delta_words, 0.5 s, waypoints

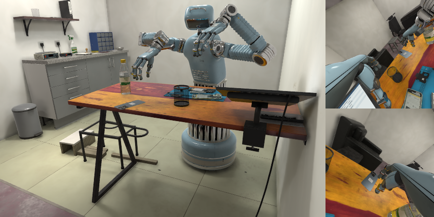R -94 214 1171, 1 100 1, -62 1 -79, 53, tips 16 81 126, 25 144 127, 7 155 127, -11 156 122, -28 156 103. L 209 97 1112, 0 100 0, 76 0 65, 108, tips 16 -23 126, 25 -155 127, 7 -155 127, -11 -156 122, -28 -156 103. Camera 1067, -1 33 94, 100 3 0

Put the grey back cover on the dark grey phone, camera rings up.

R left 43 down 72 near 66 tipnear 1 ccw 5 open 1t500500500i500500500m500500500 L right 0 tipaway 0
